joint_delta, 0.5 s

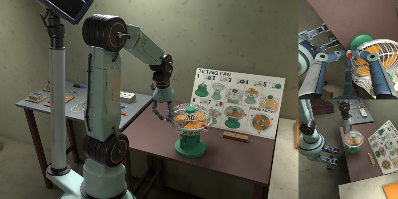R joints -6 -9 126 -5 50 57, 322 18 180, 4 -5 -100, 67 -74 6, 21, tips 0 -19 147, 16 9 146, -16 10 147. Torso joints 130. Base. Camera -505 -633 797, 66 60 -45, 65 -76 -5

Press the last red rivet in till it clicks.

R503502498501500496487t500510500i497499500m504498500 B500500500
